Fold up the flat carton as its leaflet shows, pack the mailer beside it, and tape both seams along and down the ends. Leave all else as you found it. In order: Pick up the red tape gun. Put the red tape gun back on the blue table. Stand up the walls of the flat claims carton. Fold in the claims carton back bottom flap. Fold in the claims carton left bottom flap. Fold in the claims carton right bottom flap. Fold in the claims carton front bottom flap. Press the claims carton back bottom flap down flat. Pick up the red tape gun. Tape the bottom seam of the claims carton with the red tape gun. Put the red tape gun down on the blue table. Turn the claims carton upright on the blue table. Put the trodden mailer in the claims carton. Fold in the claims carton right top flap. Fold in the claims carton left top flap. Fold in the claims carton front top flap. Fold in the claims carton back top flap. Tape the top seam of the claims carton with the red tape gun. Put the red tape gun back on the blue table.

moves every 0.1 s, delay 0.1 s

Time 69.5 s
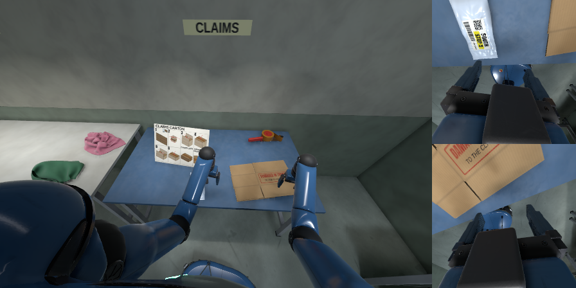C545 R603686346500600500596500473094e575641272 L491685356500600500596500474094e465650285 E515545

hold
E490504
E465514
E434527
E412536
E410537
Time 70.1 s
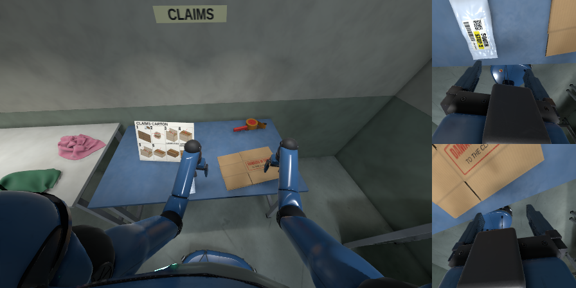C549 R580685363500600500600500491094e566639285 L468684353500600500600500491094e455649278 E505549

E429529
hold
hold
hold
hold
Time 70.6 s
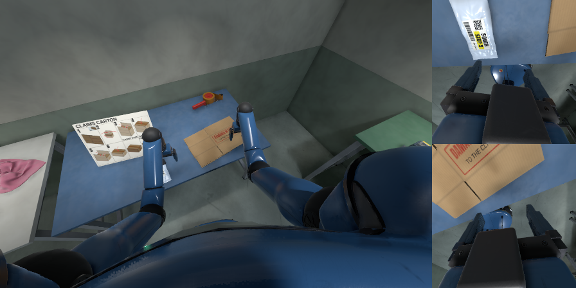C556 R537682382500600500598500520094e546636304 L433681340500600500598500521094e442646264 E488556

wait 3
B501499501
B503497506
R500500500 B507495512
B511492519
B515488525
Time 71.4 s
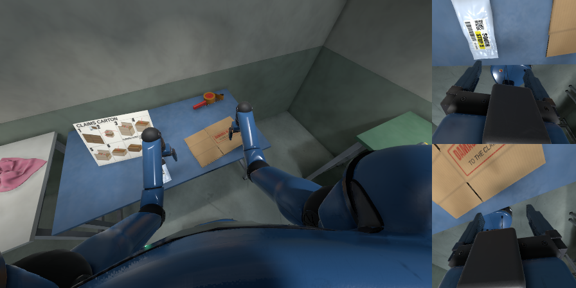C556 R536682383500600500598500521094e546636305 L432681340500600500598500521094e442646265 E488556

B518486531
B522484537
B525481542
B527479546
B529478551
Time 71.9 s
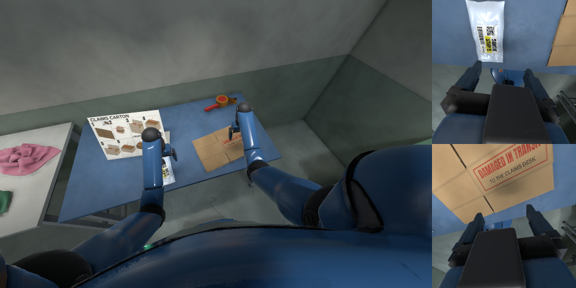C556 R536682382500600500598500521094e546636304 L432681340500600500598500521094e442646264 E488556

B532477555
B534475557
B535475558
B535474560
B536474561
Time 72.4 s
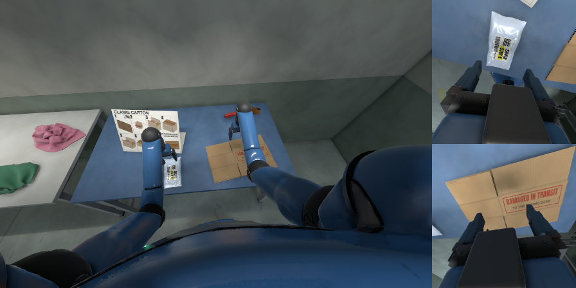C556 R536682382500600500598500521094e545636304 L432681340500600500598500521094e442646264 E488556

B535474560
B535475559
B534475557
B532476554
B530478551
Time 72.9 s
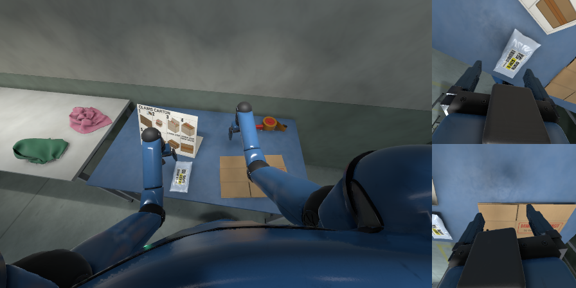C556 R536682382500600500598500521094e545636304 L432681340500600500598500521094e442646264 E488556

L500499499 B528480548
B525481543
B521483538
B518486532
B515488526
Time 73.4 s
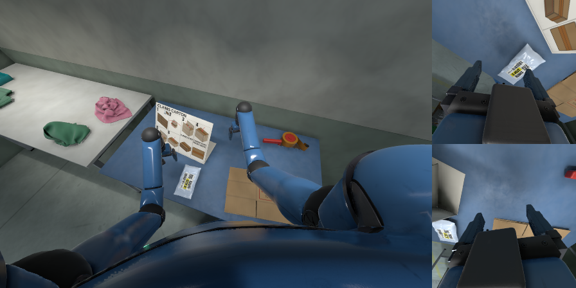C556 R536682382500600500598500521094e546636303 L432681339500600500598500521094e442646263 E488556

B512491520
B508494514
B504497506
hold
hold
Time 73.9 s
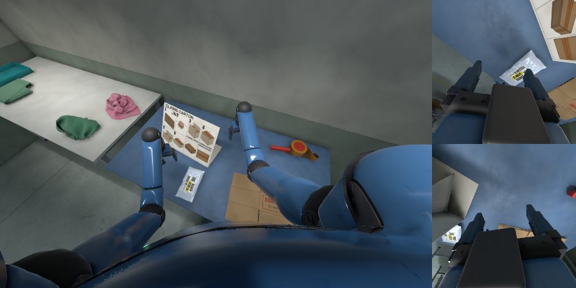C556 R536682382500600500598500521094e546636303 L432681339500600500598500521094e442646263 E488556

hold
hold
hold
hold
R500502500 L500502500
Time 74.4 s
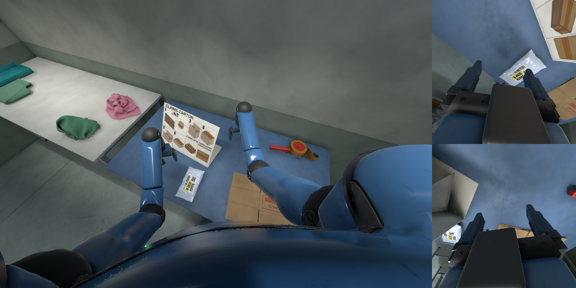C556 R536682382500600500598500521094e546636304 L432681340500600500598500521094e442646264 E488556

R500508499e500509500 L500508499e500509500
R500516499e500518500 L500516499e500518500
R500523500e500522500 L500523500e500522500
R500526501e500521499 L500526501e500521499
R500523500e500520499 L500523500e500520499
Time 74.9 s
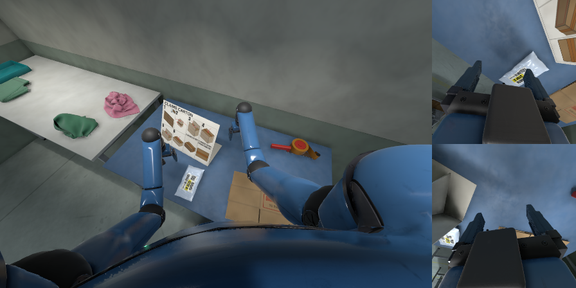C556 R536683382500600500598500521094e546636304 L432682340500600500598500521094e442646264 E488556

R500519500e500519500 L500519500e500519500
R500518499e500519500 L500518499e500519500
R500517499e500519500 L500518499e500519500
R500514500e500519501 L500515500e500519501
R500508501e500515501 L500508500e500515502
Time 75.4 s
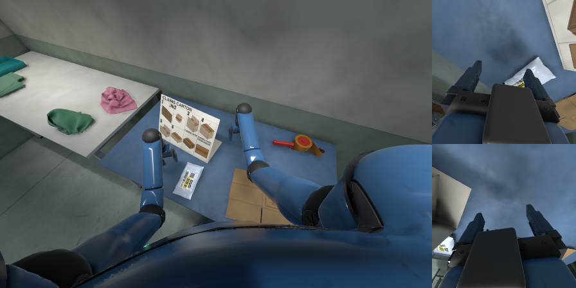C556 R536684382500600500598500521094e546638303 L432683340500600500598500521094e442647263 E488556

hold
R500500499
R500500499
hold
hold
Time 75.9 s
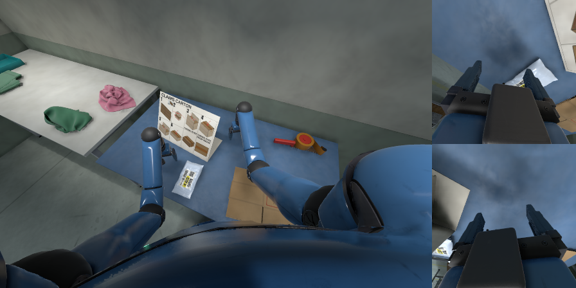C556 R536682382500600500598500521094e546636304 L432681340500600500598500521094e442646264 E488556

R511500500501506499500
R529500500502514498489 L500499501501500500500
R544500499502523498500 L499497501502500500500
R554499499503531497481 L499495501502500501500
R557498500504535496500 L499495501502500501500
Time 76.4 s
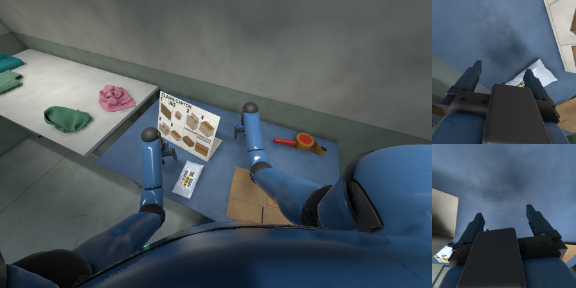C556 R548682382502600502600498500094e550637302 L432680340500600501598500521094e442646263 E488556

R556498499504536496478 L499495501502500500500
R554498499504536495500 L498495501502500500500
R552498499504536495492 L498495501502500501500
R550498499504537496500 L498496501503500501500
R550498499504537496500 L498496501
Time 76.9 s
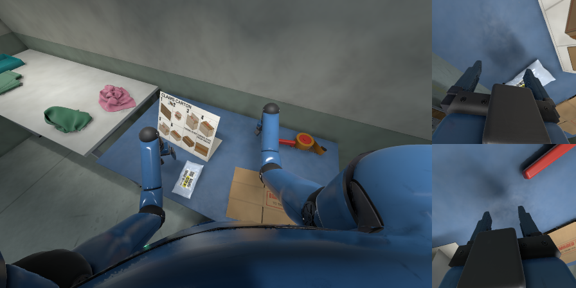C556 R579681382513599504576493436059e559638301 L431677340499600505598500521094e442646263 E488556

R549498499504536495500 L499496501502500500500
R548500498504536495500 L499497502503500501500
R548501498505536495500
R547502498505536495497 L500500501502500500500
R543504498503530496500 L500502500502500500500
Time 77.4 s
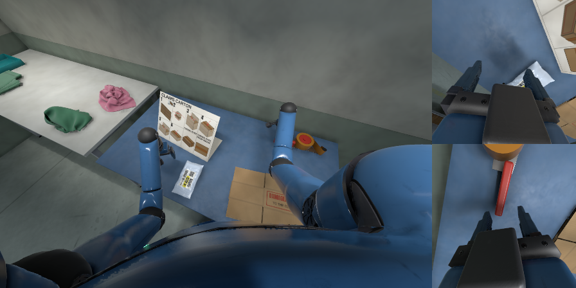C556 R604681381521598500522495402059e569633306 L431676341498599510598500521094e442647262 E488556

R536507498502520498500 L501506500
R523506499502510499500 L502506500501500500500
R509502500501503499500
hold
L499500500
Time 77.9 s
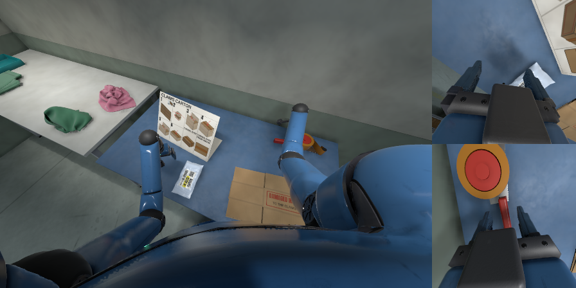C556 R622684380525597495481500402056e576628310 L431678341498599512598500521094e442647260 E488556

R499500499500500500500
hold
R500500500
hold
hold
R500502500
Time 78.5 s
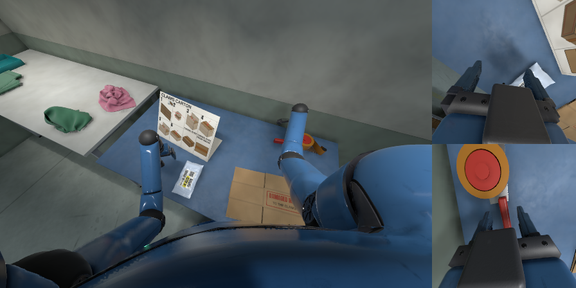C556 R622684380525597495481500402056e576628310 L431678341498599512598500521094e442647260 E488556

R503513499
R507525499
R508529499
R507526499
R505521499
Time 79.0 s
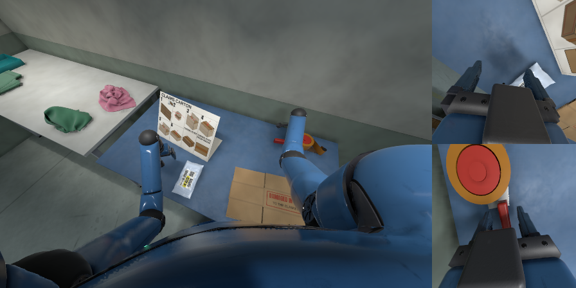C556 R625693380525597495481500402056e578626311 L431678341498599512598500521094e442647260 E488556

R504516499
R502509499
hold
hold
R500499500500500500460
R500499500500500500460
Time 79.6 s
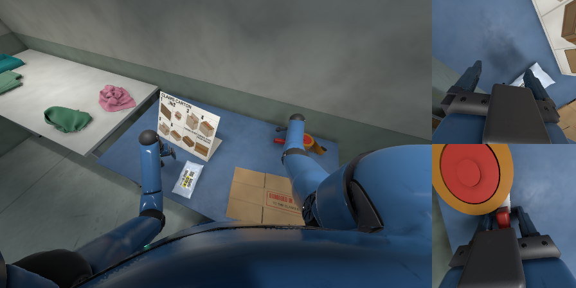C556 R626700380525597495481500402056e579624312 L431678341498599512598500521094e442647260 E488556

R500500500500500500460
hold
R500499500501500500460
R500499500501500500473
hold
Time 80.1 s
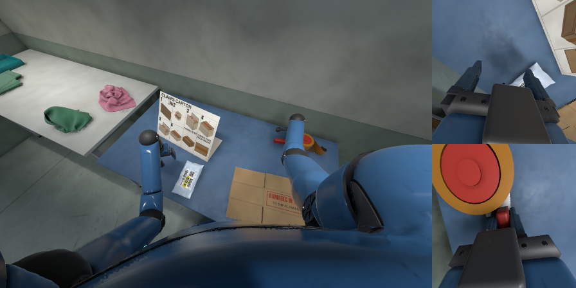C556 R626700379525597495481500402026e579625312 L431678341498599512598500521094e442647260 E488556

R500499500500500500500
hold
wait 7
R500494500
R500489500
R501483500
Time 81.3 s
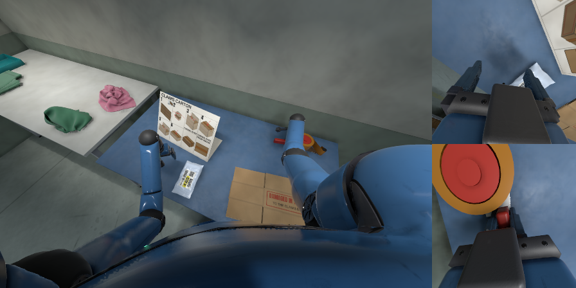C556 R626700379525597495481500402026e579625311 L431678341498599512598500521094e442647260 E488556

R500480499
R499484499
hold
hold
hold
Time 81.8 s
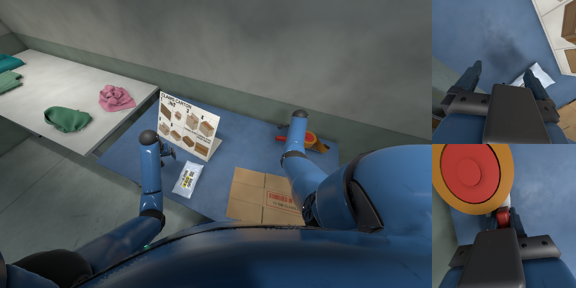C556 R626693379524597495481500402026e578626310 L431678341498599512598500521094e442647260 E488556

B499500500
B491500500
R500497500501500498500 B477499499
B463498499
B453497499
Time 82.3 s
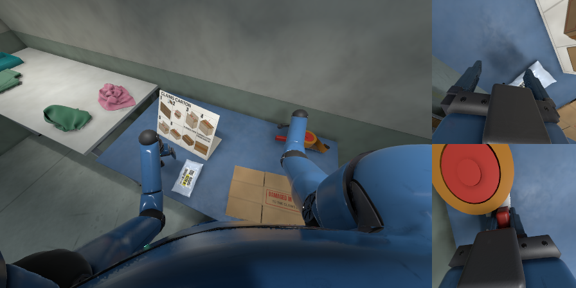C557 R626694378525597494481499402026e579626307 L431679340498599511598500521094e443647257 E488556

B447497498
B448497498
R500499500 B456498499
B468498499
B483499499
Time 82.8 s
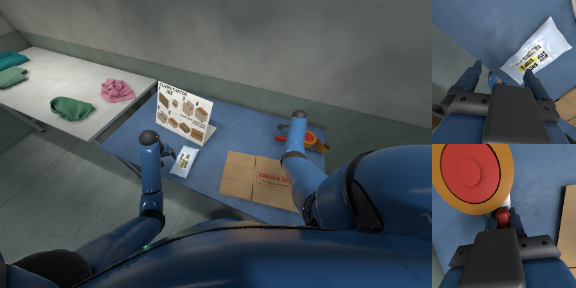C556 R626693380525597496481501402026e577627312 L431677342497599513598500521094e441647262 E488556

hold
L499502503
hold
hold
hold
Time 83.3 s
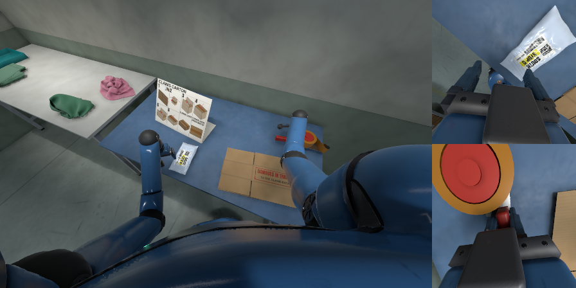C557 R626694379525597495481500402026e578627309 L431678341498599512598500521094e442647258 E488556

R500496498
R499494500e500496500 L500495500e500496500
R499487501e500488500 L499488501e500488500
R500479501e500481500 L499481500e500481500
R500473499e500479499 L500476499e500479501
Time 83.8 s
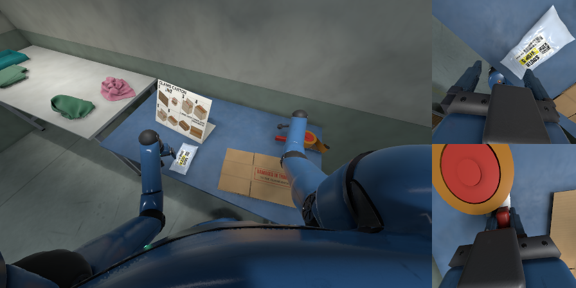C556 R626693379525597495481500402026e578627310 L431678341498599512598500521094e442647260 E488556

R500471498e500480499 L500473498e500478502
R500474499e500480499 L500474499e500479501
R500478500e500480500 L499480499e500480500
R500479500e500480500 L499482500e500480499
R500481500e500479500 L500483500e500480499
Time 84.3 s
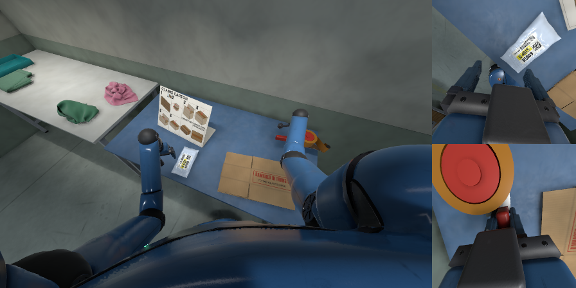C556 R626692380525597495481500402026e578627310 L431676342498599512598500521094e442647261 E488556

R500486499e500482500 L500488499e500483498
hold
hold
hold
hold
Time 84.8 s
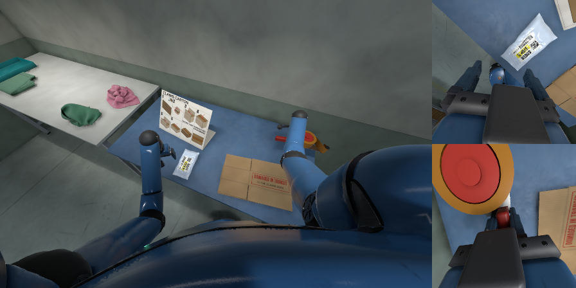C556 R626694379525597495481500402026e578627310 L431678341498599512598500521094e442647260 E488556

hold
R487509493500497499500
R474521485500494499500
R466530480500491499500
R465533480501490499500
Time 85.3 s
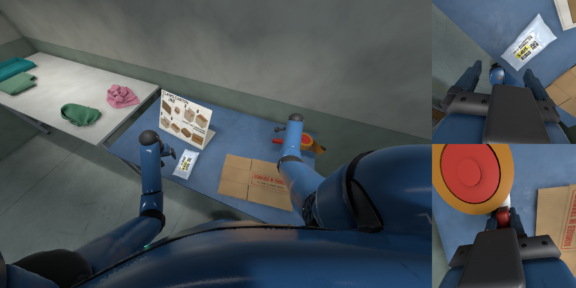C556 R620699376525597496485500401026e574632305 L431678341498599512598500521094e442647259 E488556

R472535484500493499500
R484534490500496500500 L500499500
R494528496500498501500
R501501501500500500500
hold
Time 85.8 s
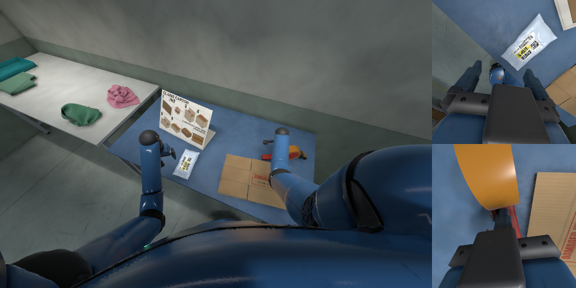C556 R609714371527596501497502400000e568640297 L431678342498599512598500521094e443647260 E488556

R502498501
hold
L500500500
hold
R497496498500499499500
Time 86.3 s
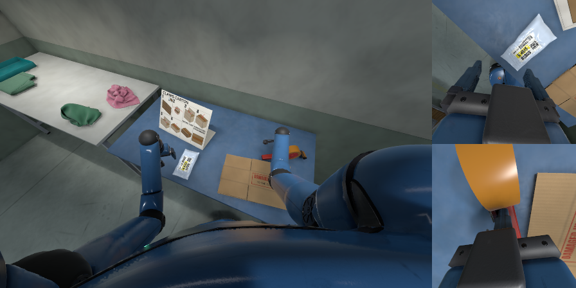C556 R609713370527596500497501400000e567639296 L431678341498599512598500521094e442647259 E488556

R492494495499496498528
R488492494499494497500
R486491494499494496540
R490494494499496497540
R496497497499498499540
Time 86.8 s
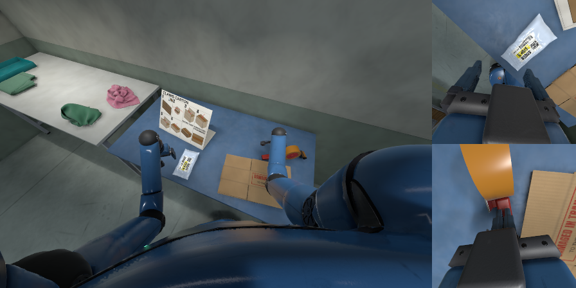C556 R604710368531595501504500400013e563643291 L431678341498599512598500521094e442647260 E488556

R500499500499500500529
hold
R500500500500500500500
hold
hold
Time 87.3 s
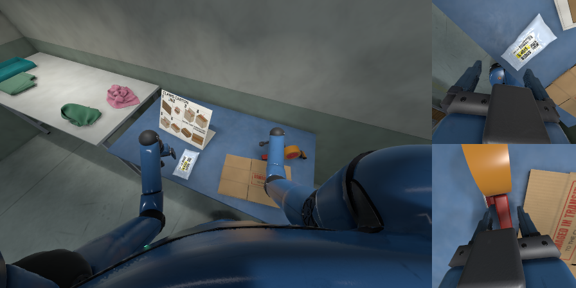C556 R603710367532595501506499400057e563643291 L431678341498599512598500521094e442647260 E488556

R500501500
R502507500
R504513500
R504516500
R504516501
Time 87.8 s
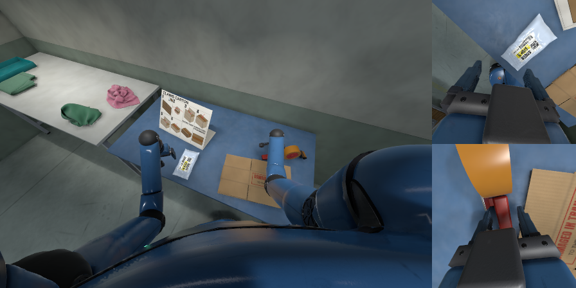C556 R604714367532595501506499400057e563643291 L431678341498599512598500521094e442647260 E488556

R504516500
R503515500
R502509500
hold
hold
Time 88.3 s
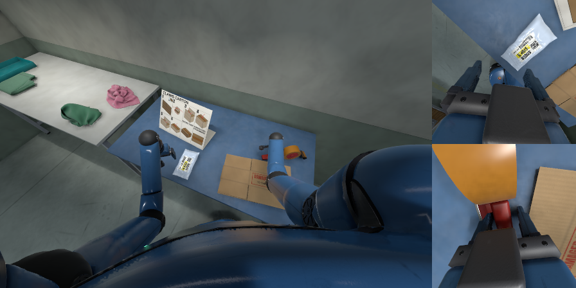C556 R606721368532595501506499400057e565641294 L431678341498599512598500521094e442647260 E488556

R500499500501500500460
R500499500500500500460
R500500500500500500460
R499500500500499500460
R499500499500500500462
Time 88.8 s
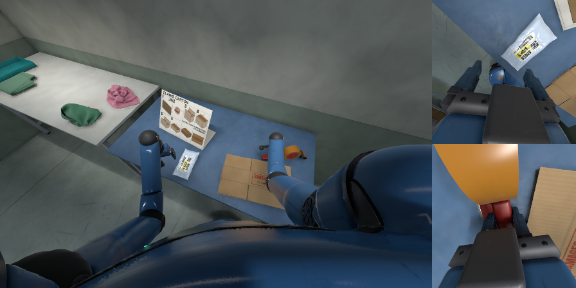C556 R606721368532595501506499400038e565641294 L431678341498599512598500521094e442647260 E488556

R500500499500500500500
hold
R500500500
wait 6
R500501500
hold
hold
R500497500
R500492500
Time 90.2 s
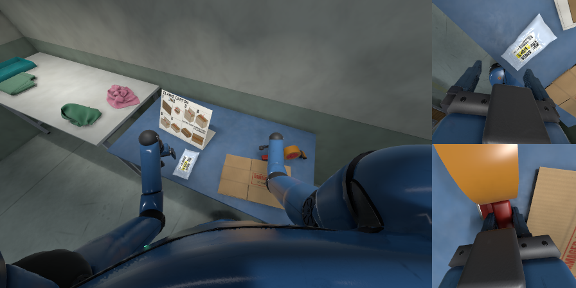C556 R606721368532595501506499400038e565641294 L431678341498599512598500521094e442647260 E488556

R501486501
R503483500500498500500
R514487496498489499500
R527494492497480497500
R534498490496476496500
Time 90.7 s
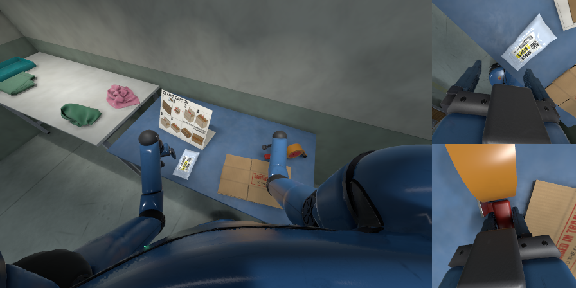C556 R611715367532595503518497402038e565643291 L431678341498599512598500521094e442647260 E488556

R535497490496476495500
R534496491497476495500
R534496491497475495500
R533496491496475495500
R533496491496476495500
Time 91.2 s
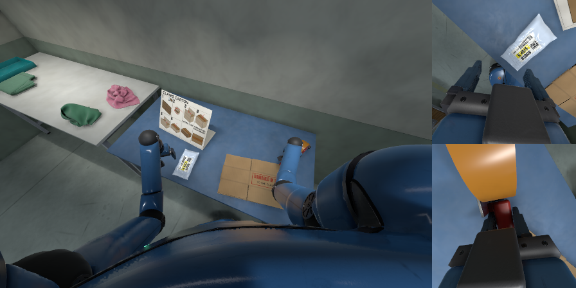C556 R629714361534593513562488423038e570644286 L431678341498599512598500521094e442647259 E488556

R533497491497476495500
R533497490497476496500
R533496490497476496500
R530496492497477494500
R517498495497486490500
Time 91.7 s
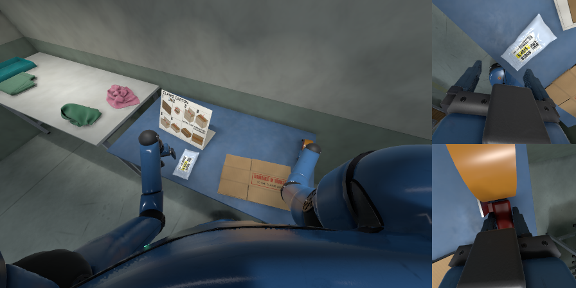C556 R648714356532592521589478461038e578643284 L431678341498599512598500521094e442647259 E488556

R504500498496496486500
R497501500496499483500
R495500500495500483500
R496501500495500484500
R497502501495499485500
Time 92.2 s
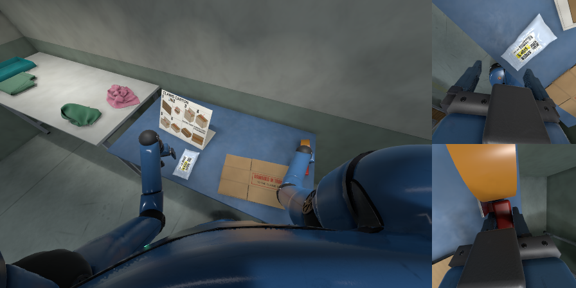C556 R650714356555581517582450471038e574644283 L431678341498599512598500521094e442647260 E488556

R497502501495499485500
R496501500494499485500
R496501500494500485500
R496501501494500486500
R496500502494499487500
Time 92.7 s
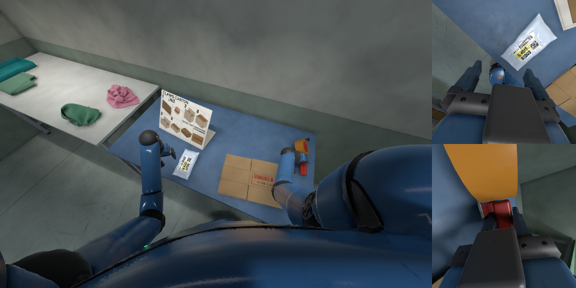C556 R649715356576565510565428476038e570644286 L431678341498599512598500521094e442647260 E488556

R497501501495499489514
R498501501497499494504
R498501500498499498507
R494500500
R487502500
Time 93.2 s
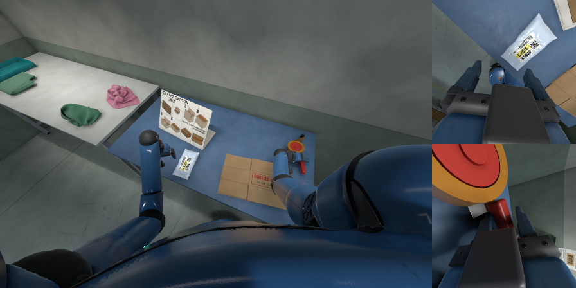C556 R648715357586550507551416481049e570642292 L431678341498599512598500521094e442647260 E488556

R489500501
R492499502500500501503
R492499502
R491499501501500501504
R491499501
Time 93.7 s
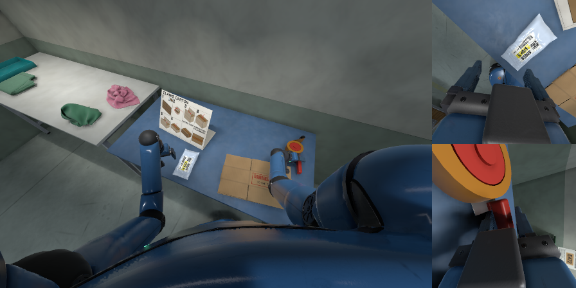C556 R642715357586551507551416482050e567643290 L431678341498599512598500521094e442647260 E488556

R489499501500500501504
R486493500
R483487498500500500504
R483472498
R485463498
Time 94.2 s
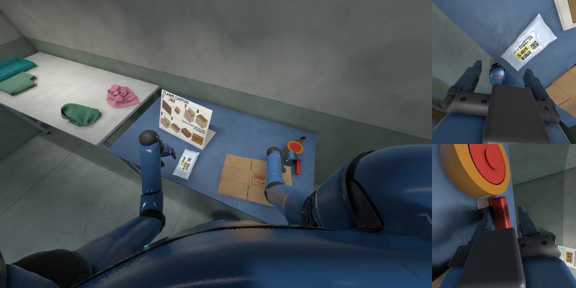C556 R635710357585551507552416482058e563646285 L431678341498599512598500521094e442647259 E488556

R492475498
R498491500
hold
hold
hold
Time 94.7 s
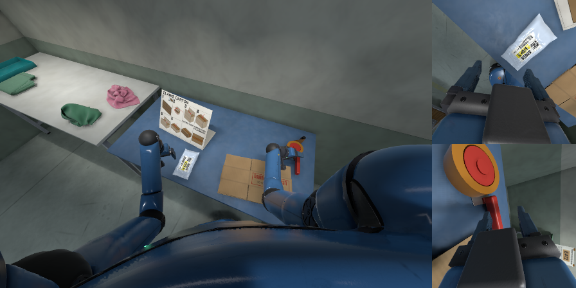C556 R632701357585552507552416482058e560648279 L431678341498599512598500521094e442647260 E488556

hold
R500499499
R500499499
hold
hold
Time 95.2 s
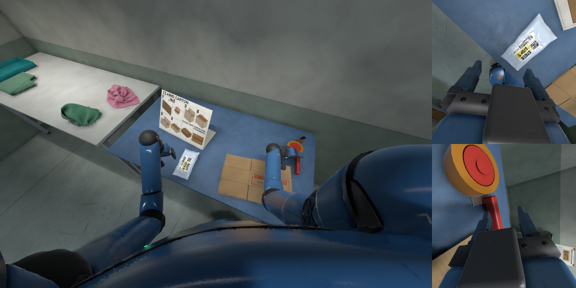C556 R632701357585551507552416482058e560648279 L431678341498599512598500521094e442647260 E488556

R486502504502498508500
R471505508504496517500
R464506509505495523500
R461507509506494526500
R461506511507493528500
